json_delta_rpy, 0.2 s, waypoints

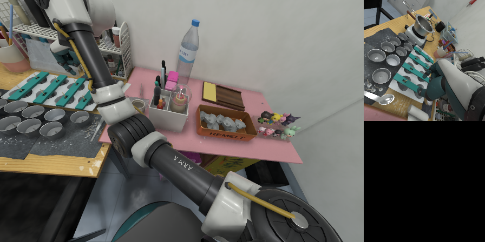R 713 -45 127, 6 -4 -100, 63 78 1, 17, tips 15 25 124, 15 69 125, 6 44 74, -10 40 66, -21 40 59. Base. Head -38 36. Camera 231 -55 429, 39 -50 -78, -57 -79 22

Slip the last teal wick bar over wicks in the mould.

{"arm": {"position": {"x": 1.0, "y": -0.1, "z": 2.7}, "thumb": {"thumb_x": 0.1, "thumb_y": -0.2, "thumb_z": 0.0}, "index": {"index_x": -0.3, "index_y": -0.2, "index_z": 0.0}, "middle": {"middle_x": -0.1, "middle_y": 0.2, "middle_z": 0.1}, "ring": {"ring_x": 0.0, "ring_y": 0.1, "ring_z": -0.5}, "little": {"little_x": 0.2, "little_y": 0.0, "little_z": 0.0}}, "base": {"forward": -0.1, "left": 0.0, "turn_left": 0.0}}
